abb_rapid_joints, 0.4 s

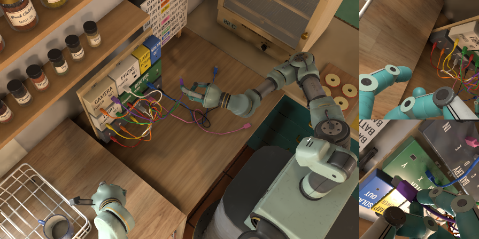R joints 63 52 -91 128 -7 -70 6, 573 -147 177, 95 31 -6, -32 89 -32, 14, tips 0 28 101, 9 1 144, -8 1 144. L joints 81 75 -52 121 -119 95 -7, 485 338 298, 58 -27 -77, 70 -31 64, 29, tips 0 -29 102, 17 -9 146, -17 -9 146. Torso joints 385. Base. Camera 148 435 1333, 27 -36 -89, -77 -64 2
T_ROB_R: MoveAbsJ [63.5,51.7,-90.7,128.3,-7.0,-70.2,6.0], vmax, fine, tool0;
T_ROB_R: g_MoveTo 14.3;
T_ROB_R: Set_thumb [0.0,28.4,101.1];
T_ROB_R: Set_index [8.6,0.8,143.8];
T_ROB_R: Set_middle [-8.3,0.9,143.9];
T_ROB_L: MoveAbsJ [81.3,75.1,-51.7,120.6,-119.5,95.3,-7.0], vmax, fine, tool0;
T_ROB_L: g_MoveTo 28.8;
T_ROB_L: Set_thumb [0.0,-28.6,102.3];
T_ROB_L: Set_index [16.9,-9.4,146.3];
T_ROB_L: Set_middle [-16.7,-9.5,146.3];
Set_torso [385.3];
Set_base [0.0,0.0,0.0];

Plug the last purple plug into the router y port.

T_ROB_R: MoveAbsJ [82.0,52.8,-98.5,127.3,21.1,-61.9,-14.8], vmax, fine, tool0;
T_ROB_R: g_MoveTo 10.7;
T_ROB_R: Set_thumb [0.0,28.3,101.1];
T_ROB_R: Set_index [-5.4,-1.3,136.2];
T_ROB_R: Set_middle [6.2,-1.9,135.8];
T_ROB_L: g_MoveTo 29.1;
T_ROB_L: Set_index [16.5,-8.7,146.4];
T_ROB_L: Set_middle [-16.6,-9.5,146.4];
Set_base [0.2,0.0,0.0];
